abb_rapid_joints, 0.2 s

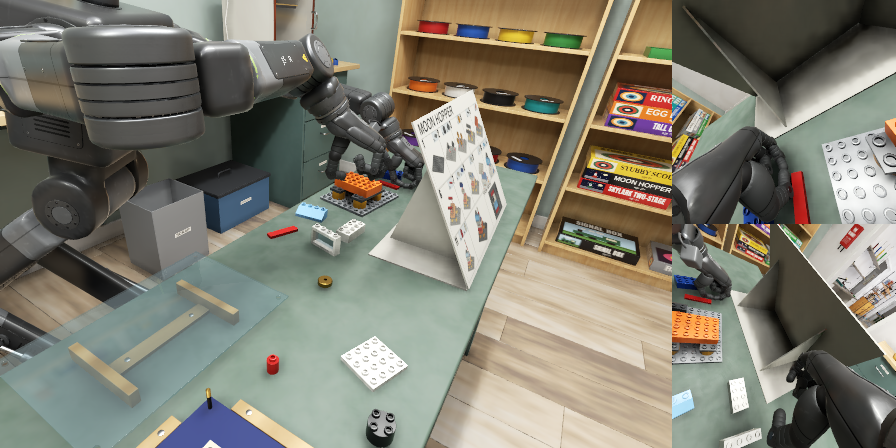R joints 107 42 -94 114 62 -71 67, 532 -101 897, 1 -1 -100, 98 20 0, 24, tips 17 19 106, 16 74 108, 6 43 74, -10 40 66, -22 39 59. L joints 81 37 -79 72 64 -51 21, 679 215 757, 0 0 -100, -95 31 0, 0, tips 17 -40 106, 20 -51 107, 6 -45 64, -10 -43 58, -22 -42 52. Torso joints 190. Base. Camera 492 -760 1173, 1 87 -49, 100 3 8
T_ROB_R: MoveAbsJ [107.2,41.6,-94.5,114.2,61.7,-71.3,66.9], vmax, fine, tool0;
T_ROB_R: g_MoveTo 24.5;
T_ROB_R: Set_thumb [16.6,19.2,106.3];
T_ROB_R: Set_index [16.4,74.3,107.8];
T_ROB_R: Set_middle [6.3,43.1,73.9];
T_ROB_R: Set_ring [-9.8,40.5,66.1];
T_ROB_R: Set_little [-21.6,39.0,59.1];
T_ROB_L: MoveAbsJ [81.1,37.3,-78.7,72.0,63.8,-50.8,20.7], vmax, fine, tool0;
T_ROB_L: g_MoveTo 0.0;
T_ROB_L: Set_thumb [17.5,-40.0,106.2];
T_ROB_L: Set_index [20.0,-50.6,107.4];
T_ROB_L: Set_middle [6.3,-44.5,64.4];
T_ROB_L: Set_ring [-10.4,-42.6,57.7];
T_ROB_L: Set_little [-21.8,-41.5,52.4];
Set_torso [189.6];
Set_base [0.0,0.0,0.0];

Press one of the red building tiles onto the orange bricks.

T_ROB_R: g_MoveTo 24.4;
T_ROB_R: Set_thumb [16.1,19.0,106.6];
T_ROB_R: Set_index [16.1,74.5,107.8];
T_ROB_R: Set_middle [6.3,42.8,73.2];
T_ROB_R: Set_ring [-9.9,40.6,66.1];
T_ROB_R: Set_little [-21.0,39.2,58.4];
T_ROB_L: MoveAbsJ [82.6,37.8,-78.0,73.3,64.3,-52.8,20.9], vmax, fine, tool0;
T_ROB_L: Set_thumb [17.5,-39.0,105.2];
T_ROB_L: Set_index [19.0,-51.6,106.4];
T_ROB_L: Set_middle [6.3,-44.5,66.4];
T_ROB_L: Set_ring [-10.4,-41.6,58.7];
T_ROB_L: Set_little [-20.8,-40.5,53.4];
